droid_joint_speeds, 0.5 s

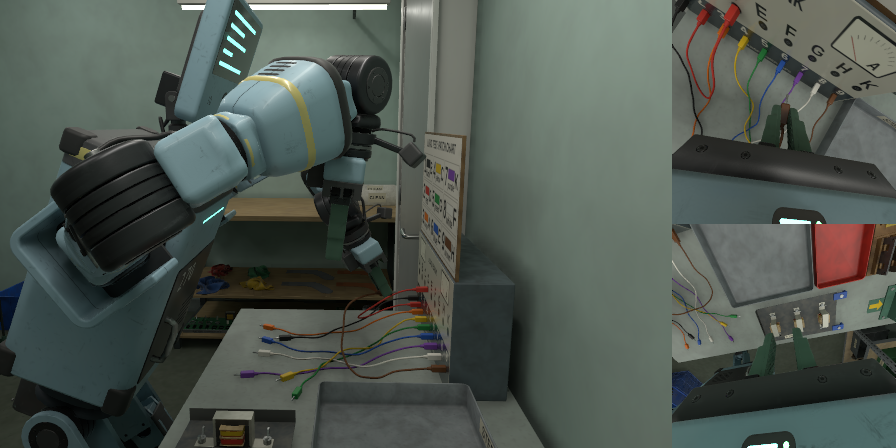R joints 148 61 -95 104 -61 116 -131, 395 -344 349, -12 0 -99, -1 -100 0, 25. L joints 145 3 -119 103 89 -70 114, 495 6 176, 47 15 -87, 30 -95 0, 11. Torso joints 442. Base. Camera 399 -988 508, 0 98 -19, 100 0 0

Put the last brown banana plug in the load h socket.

[0.00, 0.00, 0.00, 0.01, 0.00, 0.00, 0.00, 0.78, -0.31, -0.09, -0.03, -0.41, -0.20, 0.30, -0.65, 1.00, 0.000, 0.000, 0.000, 0.000]
